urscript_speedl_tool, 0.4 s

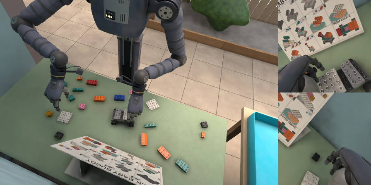R -324 739 452, 0 100 0, -25 0 -97, 44, tips 15 6 124, 15 87 125, 6 44 74, -10 40 66, -21 40 59. L 12 811 444, -9 100 2, 11 -1 99, 50, tips 17 -2 123, 16 -90 124, 6 -44 71, -10 -42 63, -22 -40 57. Base. Camera 883, 6 81 59, 100 -8 0

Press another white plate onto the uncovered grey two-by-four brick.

speedl(in_tool([-0.047, 0.025, 0.171, 0.00, 0.00, -0.04]), a=5) # right
rq_move(127) # right
set_thumb([0.000, 0.000, 0.000]) # right
set_index([0.000, 0.000, 0.000]) # right
set_middle([0.000, 0.000, 0.000]) # right
set_ring([0.000, 0.000, 0.000]) # right
set_little([0.000, 0.000, 0.000]) # right
speedl(in_tool([-0.043, -0.024, -0.157, 0.00, -0.05, 0.10]), a=5) # left
rq_move(127) # left
set_thumb([-0.005, -0.001, 0.000]) # left
set_index([-0.003, 0.000, 0.001]) # left
set_middle([0.000, 0.000, 0.002]) # left
set_ring([0.000, 0.000, 0.004]) # left
set_little([-0.001, 0.000, 0.004]) # left
set_base([0.000, 0.000, 0.000])
